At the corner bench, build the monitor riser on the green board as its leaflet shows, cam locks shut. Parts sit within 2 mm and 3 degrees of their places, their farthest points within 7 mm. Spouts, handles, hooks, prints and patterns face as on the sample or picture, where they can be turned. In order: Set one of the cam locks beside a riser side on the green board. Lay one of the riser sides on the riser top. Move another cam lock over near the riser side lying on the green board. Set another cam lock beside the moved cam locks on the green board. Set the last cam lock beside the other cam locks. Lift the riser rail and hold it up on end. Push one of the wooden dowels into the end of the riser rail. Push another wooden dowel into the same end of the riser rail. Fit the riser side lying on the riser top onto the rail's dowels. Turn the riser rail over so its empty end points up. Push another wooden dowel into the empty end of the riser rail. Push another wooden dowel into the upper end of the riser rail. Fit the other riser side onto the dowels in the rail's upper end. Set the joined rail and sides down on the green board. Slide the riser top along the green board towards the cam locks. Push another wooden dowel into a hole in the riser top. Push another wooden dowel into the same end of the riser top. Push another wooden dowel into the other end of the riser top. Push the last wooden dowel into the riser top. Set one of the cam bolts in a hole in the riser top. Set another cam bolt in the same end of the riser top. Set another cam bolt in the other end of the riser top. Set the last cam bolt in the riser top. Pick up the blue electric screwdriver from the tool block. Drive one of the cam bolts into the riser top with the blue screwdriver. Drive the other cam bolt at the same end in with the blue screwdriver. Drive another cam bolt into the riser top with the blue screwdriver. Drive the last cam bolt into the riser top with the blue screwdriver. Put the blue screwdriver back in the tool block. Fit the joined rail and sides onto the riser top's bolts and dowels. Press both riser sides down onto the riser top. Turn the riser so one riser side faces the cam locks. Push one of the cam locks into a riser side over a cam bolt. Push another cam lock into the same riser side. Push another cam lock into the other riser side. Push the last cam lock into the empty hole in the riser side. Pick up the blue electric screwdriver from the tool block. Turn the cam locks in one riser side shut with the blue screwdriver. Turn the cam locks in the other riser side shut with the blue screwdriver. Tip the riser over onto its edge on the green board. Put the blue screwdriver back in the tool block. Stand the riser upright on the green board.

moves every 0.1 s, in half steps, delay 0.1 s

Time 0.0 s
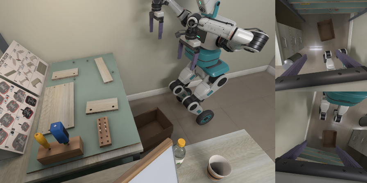C544 R527628536500600500539500408128e543575609 L570645462500600500461500592128e633590422

hold
B500500503
B500500511
B500500523
B500500534
R501500497 L502500499 B500500544
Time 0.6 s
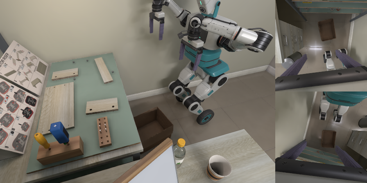C544 R528628531500600500544500410128e541575605 L574645459500600500456500590128e637590422

L502500499 B500500553
B500500561
L502500499 B500500568
B500500572
B500500575
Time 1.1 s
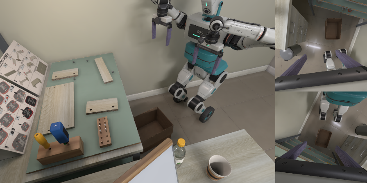C544 R535628507500600500563500422128e531575583 L597645447500600500437500578128e665590425

B500500576
R502500499 B500500576
B500500574
R500500500 B500500570
B500500564
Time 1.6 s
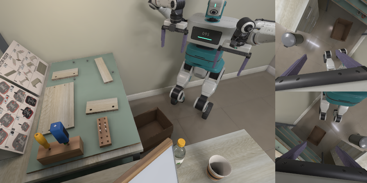C544 R552628479500600500583500444128e526575551 L628645440500600500417500556128e699590439

B500500557
B500500549
B500500539
R498500501 B500500529
L497500499 B500500518
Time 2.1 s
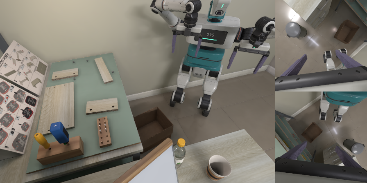C544 R567628464500600500592500461128e528575529 L649645441500600500408500539128e721590455

R498500501 B500500507
R498500501
hold
hold
L500500500
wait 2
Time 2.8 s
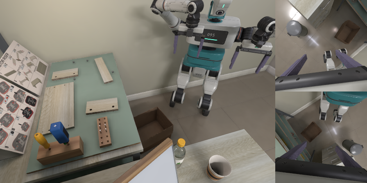C544 R568628463500600500593500462128e529575525 L651645441500600500407500537128e724590457

R500502500 L500502500
R500510500e500510500 L500510500e500510500
R500522500e500524500 L500522500e500524500
R500534500e500534500 L500534500e500534500
R500542500e500540500 L500542500e500540500
R500550500e497544499 L500550500e502546499
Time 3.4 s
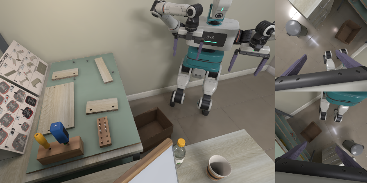C544 R568634463500600500593500462128e528579525 L651651441500600500407500537128e724594457

R500548500e497544499 L500548500e502544499
R500544500e497542499 L500544500e502542499
R500538500e500538500 L500538500e500540500
R500538500e500538500 L500538500e500538500
R500538500e500538500 L500538500e500536500
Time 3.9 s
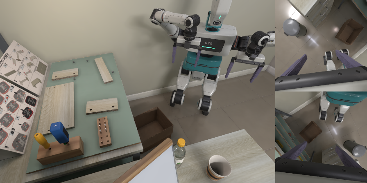C544 R568647463500600500593500462128e528591525 L651663441500600500407500537128e724606457

R500536500e500538500 L500536500e500536500
R500538500e500538500 L500538500e500538500
R500536500e501538502 L500536500e500538500
R500538500e501538502 L500538500e500540500
R500538500e500540500 L500538500e500540500
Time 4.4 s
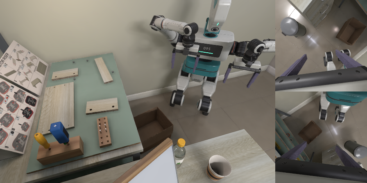C544 R568657463500600500593500462128e528602525 L651674441500600500407500537128e724617457

R500542500e500540500 L500542500e500540500
R500542500e500540500 L500542500e500540500
R500538500e500540500 L500538500e500540500
R500536500e500540500 L500536500e500538500
R500538500e500538500 L500538500e500538500
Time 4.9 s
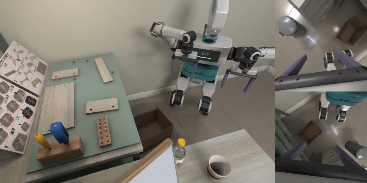C544 R568669463500600500593500462128e528613525 L651685441500600500407500537128e724628457

R500534500e503536501 L500534500e501536502
R500524500e505532501 L500524500e499532503
R500510500e503518501 L500510500
L500502500
hold
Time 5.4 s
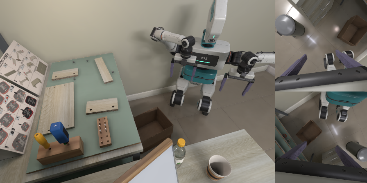C544 R568675463500600500593500463128e529622525 L651691441500600500407500537128e724637457

hold
R500502500
R500502500500500500492
R495512503500506500500
R488528507499514503500
R475556512500526507500
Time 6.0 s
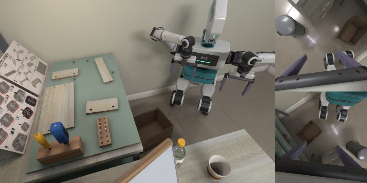C544 R567677464500600500591500459120e527622526 L651691441500600500407500537128e724636457

R460586519499542510500
R449608523498552513500e471516522
R445616525496554514500e476516519
R446616527494556513500e478518513
R446616527494556513500e479522508
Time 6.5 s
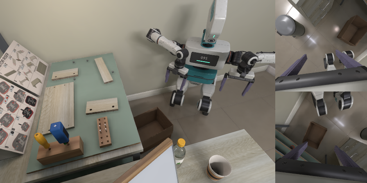C544 R557700468490599500569507428120e521626530 L651691441500600500407500537128e724636457

R446616527492556514500e470542497
R446616527489556513500e458568492
R445616525487556514500e457582490
R445616525487556514500e459590494
R448616526485554514500e466594497
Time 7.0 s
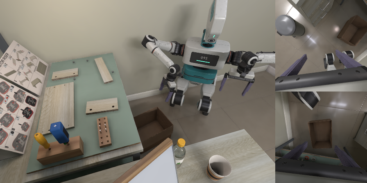C544 R541733476477597500521505402120e512640529 L651691441500600500407500537128e724636457

R447616524483554515500e472590500
R445616525480554514500e478594506
R445614525480554514500e483588507
R445614525480554514500e487590510
R445614525479552515500e496590509
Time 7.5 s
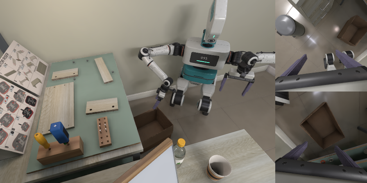C544 R525769484464593501465487407120e504671530 L651691441500600500407500537128e724636457

R445616525476552514500e501576506
R445614525474552515500
R447612524473548513500
R450608522473546513500
R459588517477538511500
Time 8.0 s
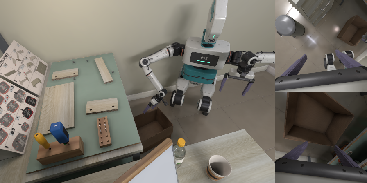C544 R510801491452588501429462440120e507692531 L651691441500600500407500537128e724636457

R472558512483526507500
R485530506490514503500
hold
hold
hold
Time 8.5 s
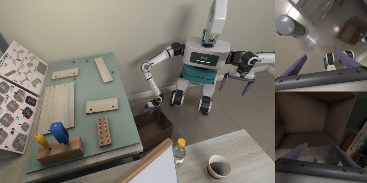C544 R505812493448585501423453458120e509698531 L651691441500600500407500537128e724636457

R499502498
R500512500
R500526500
R500550500
R502572499
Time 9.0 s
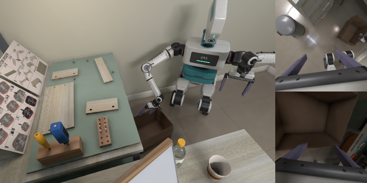C544 R504815493448585501423453457120e510700531 L651691441500600500407500537128e724636457

R502582499e540552477
R502584499
R500586500
R499586503
R499576503
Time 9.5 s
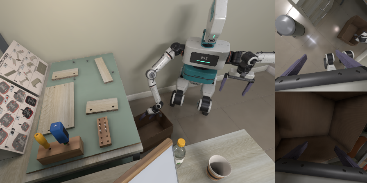C544 R504840493448585501423453457120e525719525 L651691441500600500407500537128e724636457

R495562507
R490540518
R486518527501500502500
R480506533
R479502540
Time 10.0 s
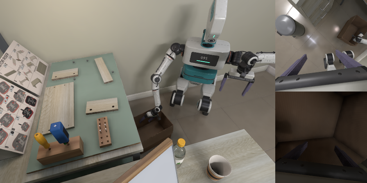C544 R502852498447585502423453457120e531726528 L651691441500600500407500537128e724636457

R483500550502502499500
R487500561504506500500
R487502573504510500500
R489502580504510500500
R489500585504510500500e477490528
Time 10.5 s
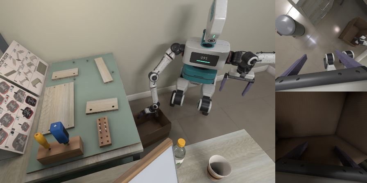C544 R498852512448585506421454459120e525725534 L651691441500600500407500537128e724636457

R490502587504510500500
R489502585504512500500
R490502587506512499500
R489502585506510499500
R490502587504510500500
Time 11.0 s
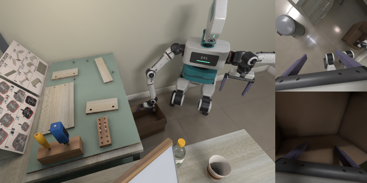C544 R495853538449585516417456466120e519723544 L651691441500600500407500537128e724636457

R491500584504510500500
R489500585505512501500
R491502584505512501500
R488502583504510500500e494498525
R486500580504506500500
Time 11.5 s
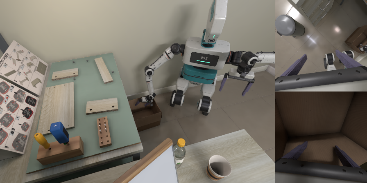C544 R492853562451584524414457473120e517722553 L651691441500600500407500537128e724636457

R483500577504504500500
R482502576503504498500
R480502572503504498500
R480502572503502498500
R478500573504502500500
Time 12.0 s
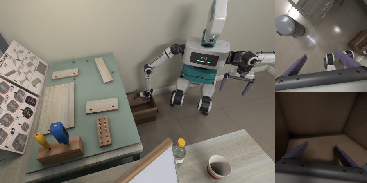C544 R488854581453583529412459475120e516722560 L651691441500600500407500537128e724636457

R480500569504502500500
R484502563503500498500
R486500548
R491500528502502499500
R496500514
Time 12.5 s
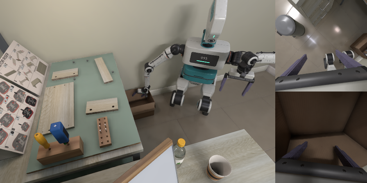C544 R482854599454583532412461474120e518724567 L651691441500600500407500537128e724636457

hold
hold
hold
R503500489
R507498477
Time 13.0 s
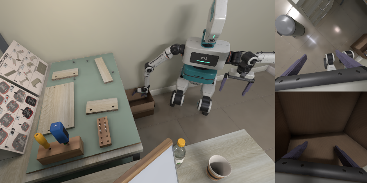C544 R482854600454583532411461474120e518724567 L651691441500600500407500537128e724636457

R510486469
R509470467
R505442474
R504418479
R503404482
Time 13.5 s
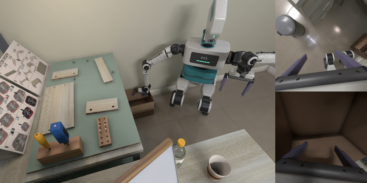C544 R484844592454583533412461474120e511716566 L651691441500600500407500537128e724636457

R506400483
R507400480500498500500
R509402472502494499500
R517410453505482493500
R525418432505468485500
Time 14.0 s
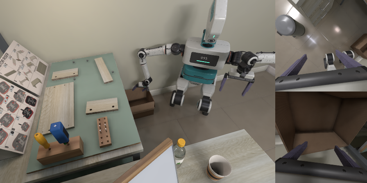C544 R487817585454583531412462471120e502691578 L651691441500600500407500537128e724636457

R534426411508456482500
R542432397509448481500
R543434391509444481500
R543432391508442482500
R541434388506440483500
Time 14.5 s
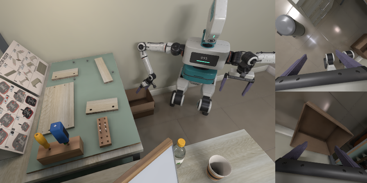C544 R497796559458589518430481432120e503678587 L651691441500600500407500537128e724636457

R537438386507440484500
R533444381506440487500
R529448379506440490500
R529448379505442493500
R530446381503442494500
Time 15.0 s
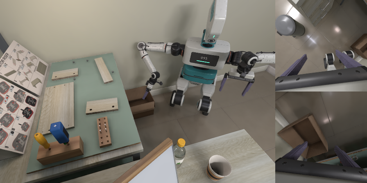C544 R508778524465594500482493402120e501678582 L651691441500600500407500537128e724636457

R534440383501442495500e488504447
R538434387501442497500
R544430393500442500500
R548428400500442500500
R553422404499442503500
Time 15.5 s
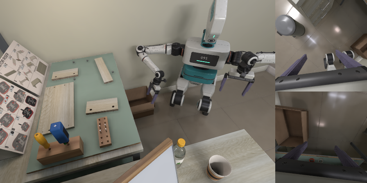C544 R518762496471595485532494405120e499679569 L651691441500600500407500537128e724636457

R558420408498440504500
R559422407497438506500e500478433
R556422405496440509500
R551426405496442509500
R545434411496446509500
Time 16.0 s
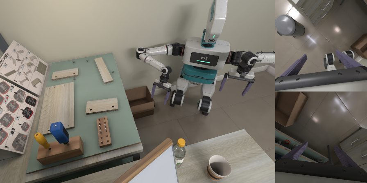C544 R534740470479593469579497438120e499674550 L651691441500600500407500537128e724636457

R534452431495458507500
R520470456494474506500
R508486479497488502500
R503496494498496501500
hold
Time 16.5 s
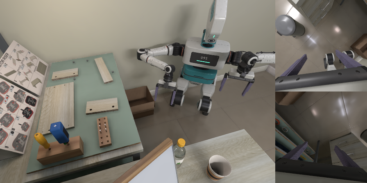C544 R541730456484591461593500463120e501670539 L651691441500600500407500537128e724636457

hold
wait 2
R500498500 L500498500
R500494500e500488500 L500494500e500494500
R500486500e500482500 L500486500e500486500
R500478500e500478500 L500478500e500478500
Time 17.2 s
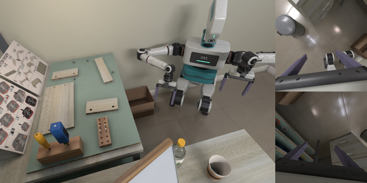C544 R541729456484591461593500463120e501668539 L651690441500600500407500537128e724635457

R500472500e500472500 L500472500e500472500
R500466500e500466500 L500466500e500466500
R500462500e500462500 L500462500e500462500
R500456500e500458500 L500456500e500458500
R500448500e500454500 L500448500e498456501
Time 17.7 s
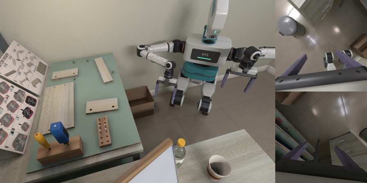C544 R541720457484591461593500463120e501659539 L651681441500600500407500537128e724625457

R500454500e500458500 L500454500e498458501
R500462500e500462500 L500464500e500462500
R500464500e500464500 L500466500e500462500
R500462500e500462500 L501462502e500462500
R500462500e500460500 L500460500e500462500
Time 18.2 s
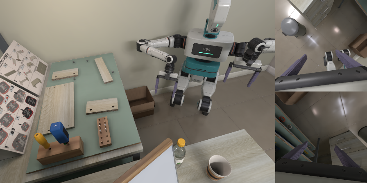C544 R541709456484590460593500463120e501650539 L651670441500600500407500537128e723616457

R500462500e500462500 L500462500e500462500
R500464500e500464500 L500464500e500462500
R500462500e500462500 L500462500e500462500
R500462500e500462500 L500462500e500462500
R500462500e500462500 L500462500e500462500
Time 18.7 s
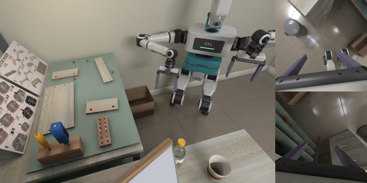C544 R541698456484591461593500463120e501639539 L652659441500600500407500537128e724605457

R500462500e500462500 L500462500e500462500
R500462500e500462500 L500462500e500462500
R500462500e500462500 L500462500e500462500
R500464500e500462500 L500462500e500462500
R500464500e500462500 L500462500e499462498
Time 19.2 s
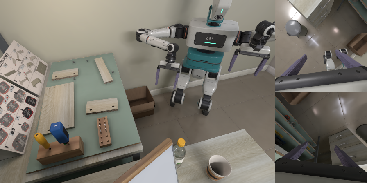C544 R541687456484591461593500463120e501628539 L652648441500600500407500537128e723595457

R500462500e500460500 L500462500e499460498
R500458500e500458500 L500460500e500458500
R500456500e500458500 L500458500e500458500
R500458500e500458500 L500458500e500458500
R500460500e500458500 L500458500e500458500
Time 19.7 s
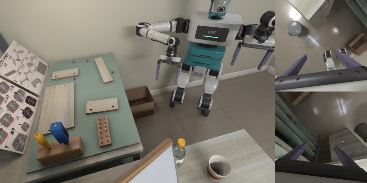C544 R541676456484590460593500463120e501617539 L651637441500600500407500537128e723583457

R500458500e500458500 L500458500e500458500
R500458500e500458500 L500458500e500458500
R500458500e500458500 L500460500e500458500
R500460500e500460500 L500460500e500460500
R500462500e500462500 L500460500e500460500
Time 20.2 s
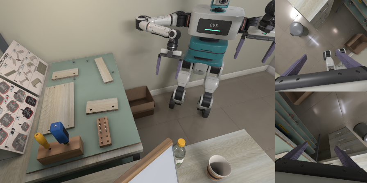C544 R541663456484591461593500463120e501603539 L651624441500600500407500537128e723569457

R500460500e500460500 L500460500e500460500
R500458500e500458500 L500460500e500460500
R500460500e500460500 L500460500e500460500
R500462500e500460500 L500460500e500460500
R500460500e500460500 L500460500e500460500
